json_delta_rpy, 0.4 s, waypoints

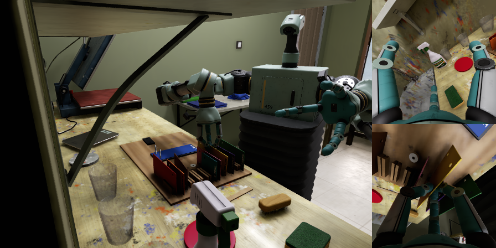R 433 -131 85, 6 16 -99, -94 34 0, 0, tips 0 -10 146, 6 4 146, -6 4 146. L 541 198 287, 91 -40 -8, -41 -90 -16, 142, tips 0 82 147, 71 -41 147, -71 -41 147. Base. Camera 1116 298 445, -74 -59 -32, -62 78 -1

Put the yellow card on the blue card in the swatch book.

{"right": {"position": {"x": -4.8, "y": -46.2, "z": 66.0}, "rotation": {"roll": 1.9, "pitch": -5.2, "yaw": 16.9}, "thumb": {"thumb_x": 0.0, "thumb_y": 12.4, "thumb_z": -6.4}, "index": {"index_x": -14.5, "index_y": -8.6, "index_z": -9.9}, "middle": {"middle_x": 14.7, "middle_y": -8.6, "middle_z": -10.0}}, "left": {"position": {"x": -0.1, "y": 0.3, "z": 0.0}, "rotation": {"roll": 0.0, "pitch": -0.1, "yaw": 0.0}}, "base": {"forward": 0.4, "left": 0.4, "turn_left": 0.0}}
